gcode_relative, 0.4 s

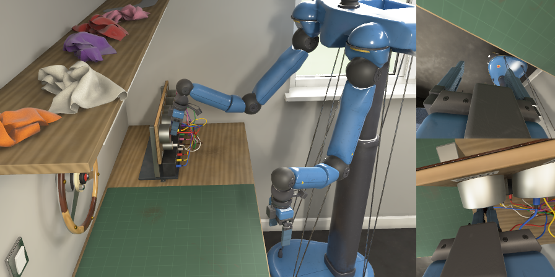R 670 -278 1086, 27 -7 -96, -26 -97 0, 11. L 436 387 983, 0 0 -100, 0 -100 0, 94. Base. Camera 929 1390 1958, -21 -85 -48, -96 26 -3

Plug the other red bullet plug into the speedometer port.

T1 G91 G1 X-3.2 Y0.7 Z-0.3 A0.0 B0.0 C0.0 S0.0
